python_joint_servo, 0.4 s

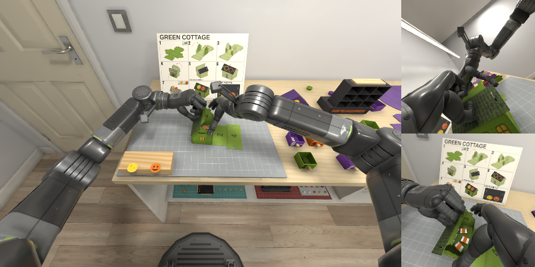R joints 77 38 -73 112 47 -66 91, 522 -35 96, 5 50 -86, 99 -10 0, 96, tips 15 -23 118, 21 117 118, 4 117 119, -13 117 116, -29 115 95. L joints 59 22 -47 68 132 -67 -78, 526 -13 114, -7 -76 -64, 7 64 -77, 0, tips 17 -25 106, 20 -35 72, 6 -43 75, -10 -40 66, -21 -39 60. Torso joints 257. Base. Head 0 45. Camera 110 0 493, 65 0 -76, 0 -100 0
right.servo_j([1.338, 0.666, -1.280, 1.955, 0.820, -1.160, 1.589])
right.gripper.move(0.096)
right.move_thumb(0.015, -0.023, 0.118)
right.move_index(0.021, 0.117, 0.118)
right.move_middle(0.004, 0.117, 0.119)
right.move_ring(-0.013, 0.117, 0.116)
right.move_little(-0.029, 0.115, 0.095)
left.servo_j([1.035, 0.392, -0.816, 1.190, 2.299, -1.174, -1.360])
left.gripper.move(0.000)
left.move_thumb(0.017, -0.025, 0.106)
left.move_index(0.020, -0.035, 0.072)
left.move_middle(0.006, -0.043, 0.075)
left.move_ring(-0.010, -0.040, 0.066)
left.move_little(-0.021, -0.039, 0.060)
torso.move(0.257)
base.move(0.000, 0.000, 0.000)
head.move(-0.001, 0.787)

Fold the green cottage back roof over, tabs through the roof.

right.servo_j([1.381, 0.709, -1.240, 1.975, 0.903, -1.188, 1.548])
right.move_index(0.021, 0.116, 0.117)
right.move_ring(-0.013, 0.118, 0.116)
right.move_little(-0.028, 0.115, 0.095)
left.move_thumb(0.016, -0.025, 0.107)
left.move_middle(0.006, -0.044, 0.074)
left.move_ring(-0.010, -0.040, 0.065)
head.move(0.001, 0.786)
